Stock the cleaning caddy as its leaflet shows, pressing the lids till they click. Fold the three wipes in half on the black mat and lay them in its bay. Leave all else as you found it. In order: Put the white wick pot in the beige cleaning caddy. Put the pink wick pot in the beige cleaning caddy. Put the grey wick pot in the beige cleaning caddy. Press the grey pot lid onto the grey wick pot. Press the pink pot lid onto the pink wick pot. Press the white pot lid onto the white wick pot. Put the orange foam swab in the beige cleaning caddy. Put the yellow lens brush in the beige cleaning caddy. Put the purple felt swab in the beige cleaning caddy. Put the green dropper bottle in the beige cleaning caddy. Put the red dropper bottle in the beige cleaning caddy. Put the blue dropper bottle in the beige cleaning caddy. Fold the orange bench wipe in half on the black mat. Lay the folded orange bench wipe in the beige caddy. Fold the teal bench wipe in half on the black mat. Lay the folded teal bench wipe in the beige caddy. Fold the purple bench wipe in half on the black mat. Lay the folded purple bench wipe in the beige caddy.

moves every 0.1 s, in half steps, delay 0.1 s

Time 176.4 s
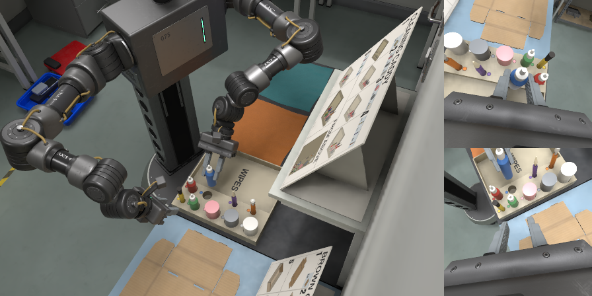C554 R440777400538583541574500433036e362708407 L465790430469571437411500545029e541720502

L483532477
L494530489
L499522496
L500512500
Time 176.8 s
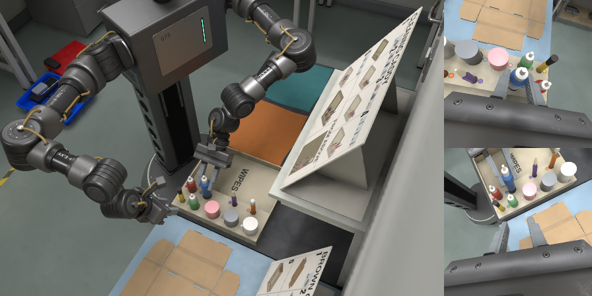C554 R440776400538583541574500433036e362708407 L462796426467571438411499546029e537726499

hold
hold
hold
L500504502
L500508502
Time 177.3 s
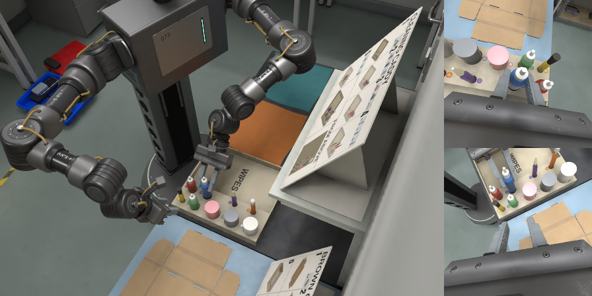C554 R440776400538583541574500433036e362708407 L462797426467571438411499546029e536728499

L500510502
L500508500
L500508500
L500508500
